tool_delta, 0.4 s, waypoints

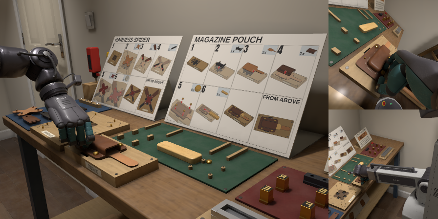R -221 284 687, 0 100 1, 72 1 -70, 11, tips 17 25 104, 18 67 105, 6 36 85, -9 31 78, -18 32 69. Base. Camera 306, -2 28 96, 100 6 0

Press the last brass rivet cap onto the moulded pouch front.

R500500469500500500497t501503501i500500501m500500500r500500500l500501501 B500500500
